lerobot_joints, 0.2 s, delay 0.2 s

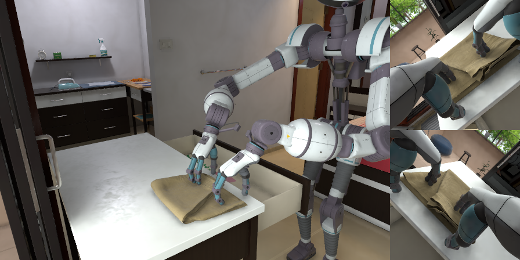R joints 72 27 -74 79 41 -58 42, 823 -31 888, -2 0 -100, 97 26 -2, 82, tips 21 8 153, 30 109 155, 6 110 154. L joints 50 22 -34 82 26 -69 19, 826 139 883, -1 -1 -100, -98 18 1, 81, tips 21 -8 153, 29 -109 154, 6 -110 154. Torso joints 547. Base. Camera 1387 783 1394, -51 -80 -30, -84 55 -3
{"right_j1.pos": 72.2, "right_j2.pos": 26.7, "right_j3.pos": -73.9, "right_j4.pos": 79.4, "right_j5.pos": 41.2, "right_j6.pos": -58.2, "right_j7.pos": 41.7, "right_grip.pos": 69, "right_thumb_x.pos": 20.9, "right_thumb_y.pos": 7.7, "right_thumb_z.pos": 153.4, "right_index_x.pos": 30.2, "right_index_y.pos": 109.5, "right_index_z.pos": 154.5, "right_middle_x.pos": 6.0, "right_middle_y.pos": 109.8, "right_middle_z.pos": 154.1, "left_j1.pos": 50.0, "left_j2.pos": 21.6, "left_j3.pos": -33.7, "left_j4.pos": 81.8, "left_j5.pos": 26.2, "left_j6.pos": -69.3, "left_j7.pos": 18.9, "left_grip.pos": 68, "left_thumb_x.pos": 21.3, "left_thumb_y.pos": -8.2, "left_thumb_z.pos": 152.9, "left_index_x.pos": 29.0, "left_index_y.pos": -109.1, "left_index_z.pos": 154.5, "left_middle_x.pos": 5.6, "left_middle_y.pos": -109.8, "left_middle_z.pos": 154.3, "t1.pos": 547.3, "forward.pos": 0.0, "left.pos": 0.0, "turn_left.pos": 0.0}

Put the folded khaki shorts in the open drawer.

{"right_j1.pos": 71.5, "right_j2.pos": 29.3, "right_j3.pos": -73.7, "right_j4.pos": 82.8, "right_j5.pos": 41.4, "right_j6.pos": -59.3, "right_j7.pos": 42.2, "right_grip.pos": 67, "right_thumb_x.pos": 21.0, "right_thumb_y.pos": 7.8, "right_thumb_z.pos": 153.5, "right_index_x.pos": 29.1, "right_index_y.pos": 107.5, "right_index_z.pos": 154.5, "right_middle_x.pos": 5.8, "right_middle_y.pos": 107.6, "right_middle_z.pos": 154.3, "left_j1.pos": 49.0, "left_j2.pos": 21.3, "left_j3.pos": -34.1, "left_j4.pos": 84.5, "left_j5.pos": 25.5, "left_j6.pos": -71.5, "left_j7.pos": 20.4, "left_grip.pos": 67, "left_thumb_x.pos": 21.4, "left_thumb_y.pos": -8.4, "left_thumb_z.pos": 152.9, "left_index_x.pos": 30.0, "left_index_y.pos": -108.1, "left_index_z.pos": 154.5, "left_middle_x.pos": 6.5, "left_middle_y.pos": -107.6, "left_middle_z.pos": 155.2, "t1.pos": 546.2, "forward.pos": -0.1, "left.pos": -0.1, "turn_left.pos": 0.0}
